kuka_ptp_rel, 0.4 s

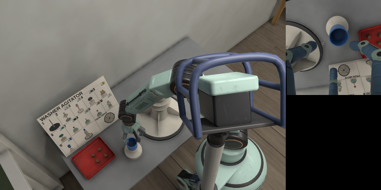R joints -36 24 116 -8 34 0, 345 257 207, 0 0 -100, 74 68 0, 71, tips 0 -44 147, 38 21 147, -38 22 147. Torso joints 286. Base. Camera -125 540 1463, 41 -33 -85, -69 -73 -5

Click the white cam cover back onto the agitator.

PTP_REL {A1 -1.79, A2 5.68, A3 -1.18, A4 -1.48, A5 -4.38, A6 -10.64}
GRIP(71.9)
